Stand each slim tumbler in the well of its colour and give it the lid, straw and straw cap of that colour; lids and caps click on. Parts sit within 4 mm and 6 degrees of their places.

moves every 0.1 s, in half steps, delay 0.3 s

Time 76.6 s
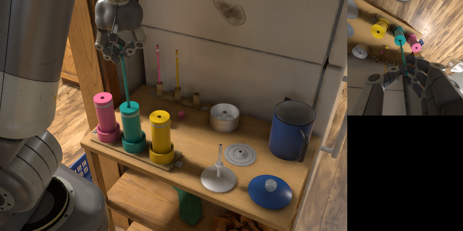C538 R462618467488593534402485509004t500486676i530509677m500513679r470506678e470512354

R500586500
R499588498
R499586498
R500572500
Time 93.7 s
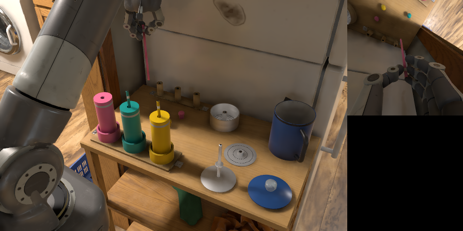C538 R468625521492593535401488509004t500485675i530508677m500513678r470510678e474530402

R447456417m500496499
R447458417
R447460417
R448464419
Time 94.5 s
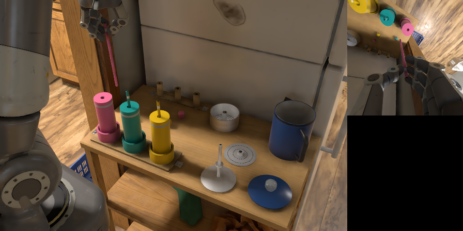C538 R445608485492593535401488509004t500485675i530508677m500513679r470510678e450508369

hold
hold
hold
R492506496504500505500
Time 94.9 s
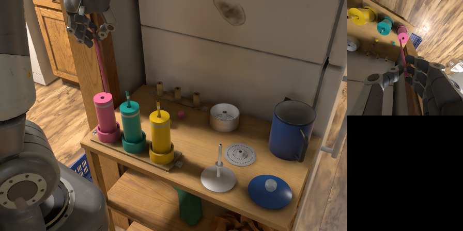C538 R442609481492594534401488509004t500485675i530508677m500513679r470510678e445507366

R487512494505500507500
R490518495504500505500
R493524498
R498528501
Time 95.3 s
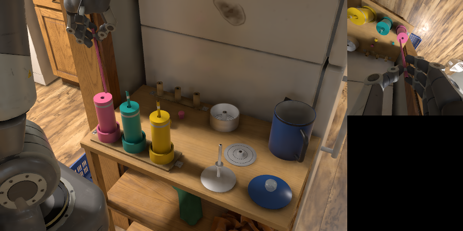C538 R441610480489593536401485508004t500485675i530508677m500513679r470510678e445506365

R500532500
R499546498
R499564498
R500580500
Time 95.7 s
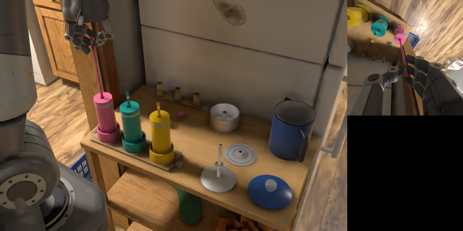C538 R440615480488592536402484508004t500485675i530508677m500513679r470510678e448507367

R501588502
R500592500
R499588498
R499574498
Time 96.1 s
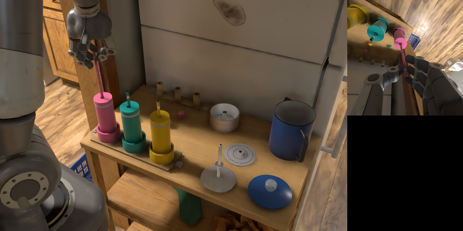C538 R440630480488592536402484508004t500485675i530508677m500513679r470510678e456511376

R499558498
R499536498
R502520499
hold
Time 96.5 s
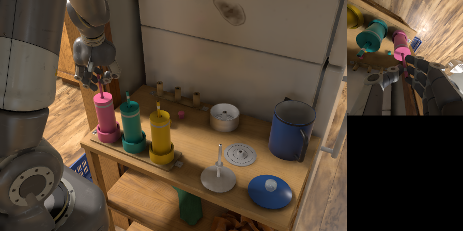C538 R440648480488592536402484508004t500485675i530508677m500513679r470510678e460516386

hold
hold
hold
Rt500501500m500498499
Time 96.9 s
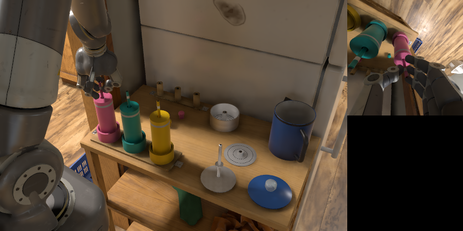C538 R440652480488592536402484508004t500485675i530508677m500513679r470510678e461516388

R500498500t500499500m500499500
Rt500498500i500502500m500502500r500502500
Rt500497500i500503500m500503500r500503500
Rt500496500i500505500m500505500r500505500
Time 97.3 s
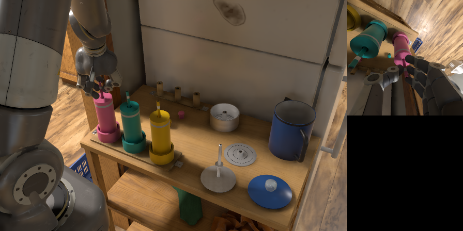C538 R440652480488592536402484508005t500484676i530508677m500513679r470510678e461516388

Rt500492500i500511500m500509500r500510500
Rt500494500i500510501m500507500
Ri500508501
Rt500498500i500504501
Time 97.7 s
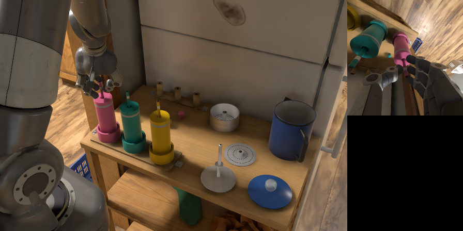C538 R440652480488592536402484508016t500479676i530515677m500519679r470517678e461516388

Rt500494502i500509503m500505501r500508503
Rt500477507i500531506m500522505r500530506
Rt500458507i500566500m500545505r500566501
Rt500442501i500587483m500554500r500587483
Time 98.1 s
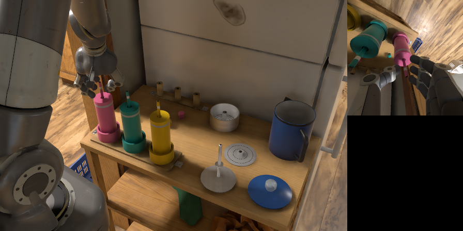C538 R440652480488592536402484508026t500475676i530524679m500524679r470524679e461516388

Rt500450495i500574474m500549494r500574474
Ri500544477
Rt500481494i500518487m500515496r500520486
Rt500490496i500508494
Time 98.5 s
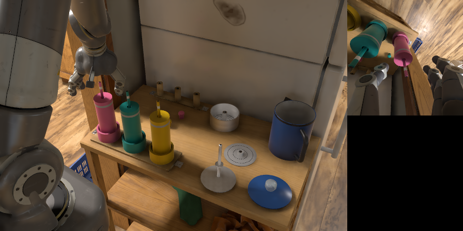C538 R440652480488592536402484508126t500425682i530605671m500575682r470605671e461516388

Rt500496498m500500499
R508504512496500499500t500507499m500490500
R522514530487498498500t500511500m500488500
R535526549478496497500t500511500m500488500
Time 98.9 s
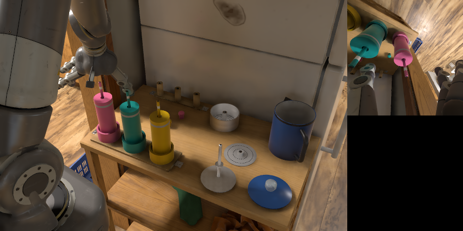C538 R440652480488593536402484508152t500409676i530625657m500589678r470625657e461516388

R543536561471496497500t500509500m500489500
R544542563469496496500t500508500m500489500
R540548558466496495500t500507499m500489500
R535560551473498495500t500506499m500489500
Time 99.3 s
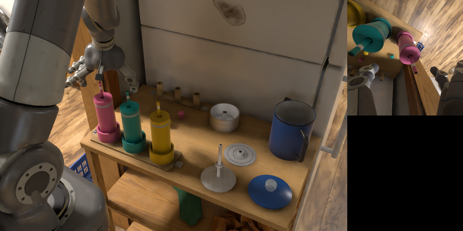C538 R447657489489597522401487508131t500420677i530625657m500575678r470625657e467525400

R531572546484498497500t500507499m500488500
R528580537493500498500t500507500m500488500
R522586526t500508500m500488500
R512580517t500509500m500488500
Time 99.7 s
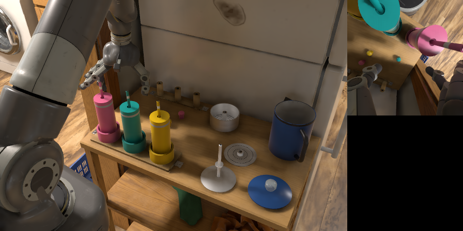C538 R455670500491600501401491508110t500428676i530625657m500562678r470625657e470544419

R503566509t500509500m500488500
R501542504t500510500m500488500
R502516499t500510500m500488500
Rt500510500m500488500
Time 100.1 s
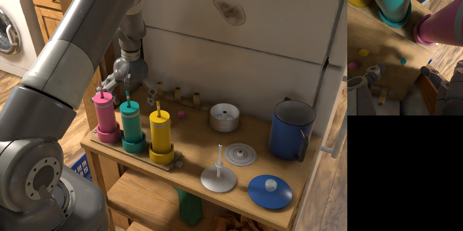C538 R458688505491600500401491508088t500437676i530625657m500548678r470625657e472557428

Rt500509500m500489500
Rt500511500m500495500
Rt500512500m500495500
R500500500t500512500
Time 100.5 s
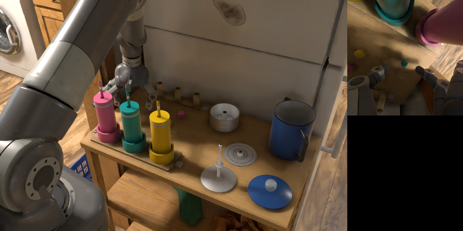C538 R458690505491600501401491508063t500447676i530625657m500534678r470625657e472558428

Rt500512500m500498500
Rt500508500
Rt500506498i500499501m500490497r500498501
Rt500502500i500499500m500498500r500500499
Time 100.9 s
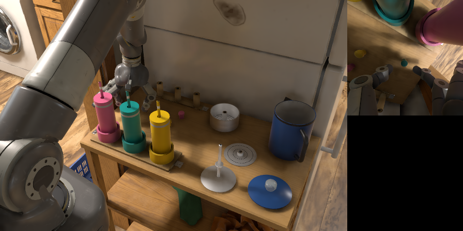C538 R458690505491600501401491508047t500459676i530625657m500530678r470625657e472558428

R500514500t500505500m500495500r500501499
R500534500i500501499m500498501
R499542498t500505500m500496500r500501500
R498538501t500505500m500496500
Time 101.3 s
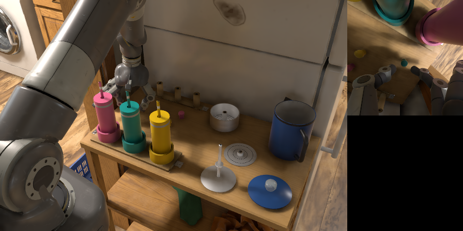C538 R458692505491600501401491508036t500466676i530620661m500525678r470625656e472559429

R497524499t500505500m500496500
Rt500505500m500496500
R502500499t500505500i500502498m500496500
Rt500505500m500496500
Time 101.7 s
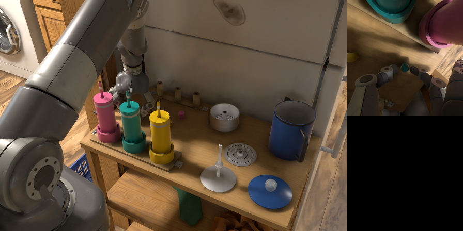C538 R458699505491600501401491508027t500470676i530623659m500521678r470625657e472564431

Rt500505500m500496500
Rt500505500m500496500
Rt500509497i500501499m500486495r500498501
Rt500518492i500498502m500471485r500495504
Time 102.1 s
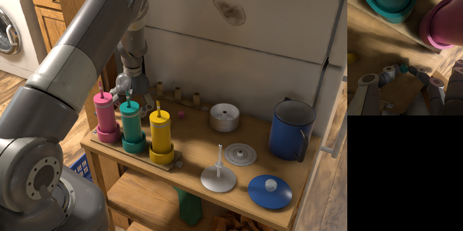C538 R458699505491600501401491508018t500476676i530622659m500517678r470625657e472564431

Rt500527487i500494505m500460476r500492506
Ri500492507r500492506
Rt500527488i500491507m500460477r500492506
R499490498i500493505r500492506
R498476494i500495504r500492505
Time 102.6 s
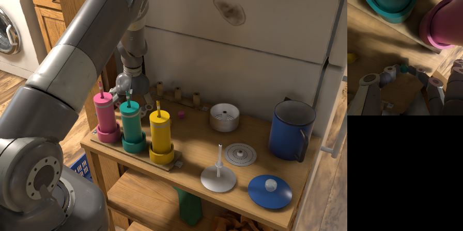C538 R458699505491600501401491508014t500478675i530618663m500515677r470619661e472564431

R495456491r500492505
R492438488r500492505
R490420484r500492505
R491408480r500492505
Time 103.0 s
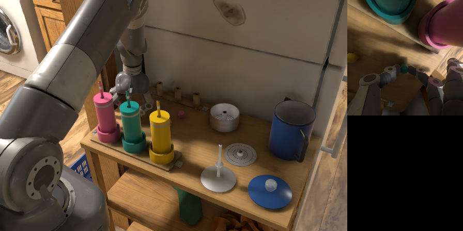C538 R458694503491600501401491508014t500478675i530609669m500515677r470608669e472560429

R491402480i500501499r500492504
R489402481
R490404478
R493406475r500497501
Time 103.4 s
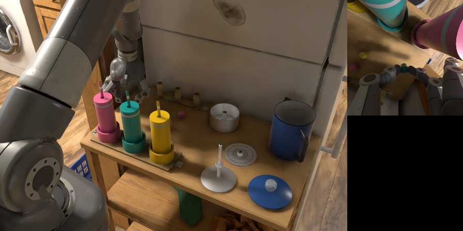C538 R455674500491600502401491508014t500478675i530606671m500515677r470599674e470545421

R499410462498496501500
R508420446498494501500
R518434432498492501500
R525446423498492501500
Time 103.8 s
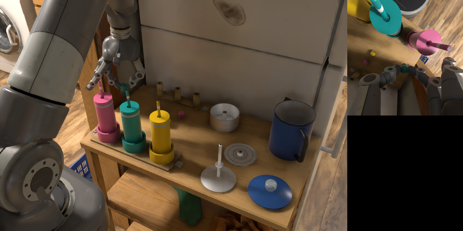C538 R454656495491600502401491508014t500478675i530603673m500515677r470595676e468532409

R528456424498492501500
R526464429498492501500
R522472443498494501500
R516480460498496501500
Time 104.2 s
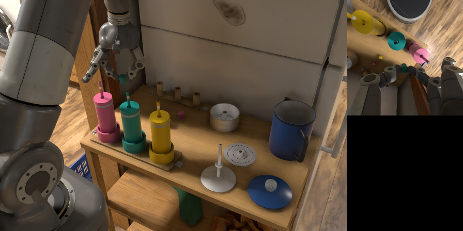C538 R458642480491600501400491502014t500478675i530603673m500515677r470594676e466520393

R507490478
R504498492
hold
hold
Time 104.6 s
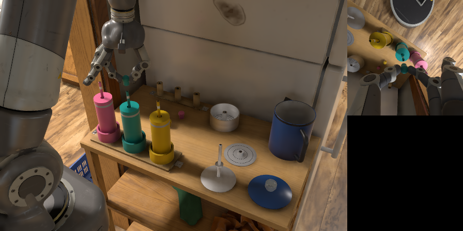C538 R462636468491600501400491498014t500478675i530603673m500515677r470594676e463516384

R497510499497498499500
R496518495495498498500
R499522496
R499520498
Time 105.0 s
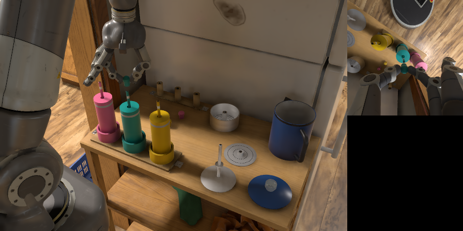C538 R462637468491600499400491497014t500478675i530603673m500515677r470594676e464516385

R499520498
R500518500
R500518500
R500518500
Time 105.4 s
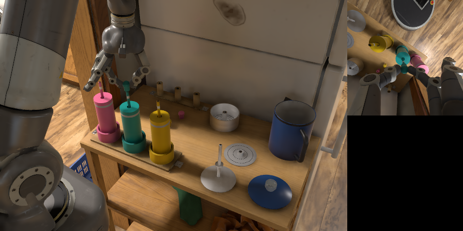C538 R461642467492600498400492497014t500478675i530603673m500515677r470594676e465518387

R500520500
R499528498
R499534498
R499536498
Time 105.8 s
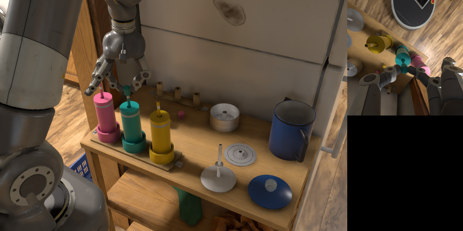C538 R461645468492600498400492497014t500478675i530603673m500516677r470594676e466518389

R501536496
R501534497
R501520497
R501508497
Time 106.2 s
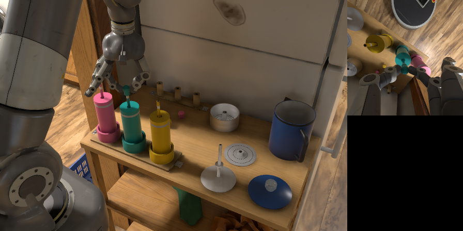C538 R461645468493600499400493497014t500480674i530603673m500517676r470594676e466519389

R500500500
R500496500
R500496500
hold
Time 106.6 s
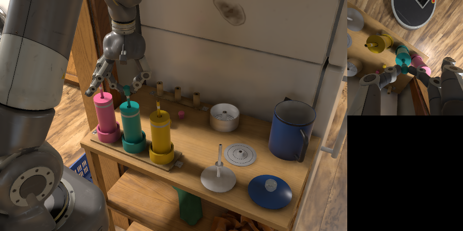C538 R462645468492600498400492497014t500479674i530603673m500516677r470594676e466519389

hold
hold
R500502500t500520492i500504498m500469485
R501504502t500507498i500501499m500489496
Rt500499500i500499500m500501500
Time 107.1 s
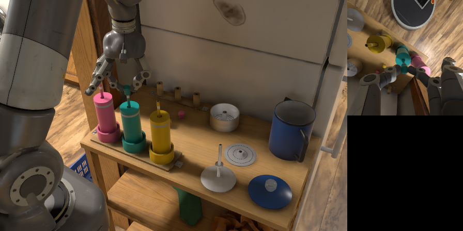C538 R462644468492600498400492497014t500478675i530603673m500516677r470594676e466518388

Rt500498500i500499501m500502500
Rt500497500m500502500
Rt500496500m500503500
Rt500490500i500510493m500511500r500514493
